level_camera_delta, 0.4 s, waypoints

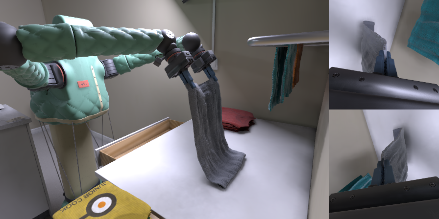R 96 120 694, 45 82 -37, -63 58 52, 4. L 220 120 846, 45 81 -37, 63 -58 -52, 3. Base. Camera 1285, -1 29 96, 100 4 0

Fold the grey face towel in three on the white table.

R459549536508500511502 L459550535509500511497 B500500500
